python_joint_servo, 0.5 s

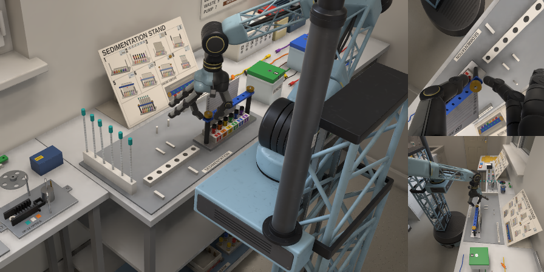R joints 86 63 80 134 -75 65 3, 470 -185 939, -1 1 -100, 77 64 0, 32, tips 0 -28 176, 30 122 160, 0 27 178, -30 125 157. Torso joints 543. Camera -419 969 1952, 49 -63 -60, -76 -65 6
arm.servo_j([1.496, 1.095, 1.396, 2.344, -1.314, 1.126, 0.053])
arm.gripper.move(0.032)
arm.move_thumb(0.000, -0.028, 0.176)
arm.move_index(0.030, 0.122, 0.160)
arm.move_middle(0.000, 0.027, 0.178)
arm.move_ring(-0.030, 0.125, 0.157)
torso.move(0.543)

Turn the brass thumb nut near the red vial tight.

arm.servo_j([1.525, 1.100, 1.391, 2.319, -1.309, 1.133, -0.003])
arm.gripper.move(0.023)
arm.move_thumb(0.000, -0.029, 0.176)
arm.move_index(0.030, 0.125, 0.156)
torso.move(0.542)
